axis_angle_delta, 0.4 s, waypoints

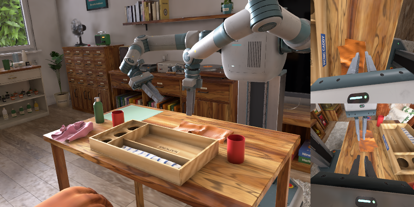R 451 -313 114, 0 79 -61, 99 -9 -12, 18. L 445 -135 74, 0 -9 -100, -96 -27 3, 22. Base. Camera 1415 495 460, -73 -63 -28, -64 77 -6

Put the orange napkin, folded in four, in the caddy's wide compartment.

right position: -0.3 -0.8 -0.7; rotation: 0.75 -0.55 0.36 12.7
left position: -0.8 -3.9 -0.7; rotation: 0.00 -0.10 -1.00 15.6
base: 0.0 0.0 0.0
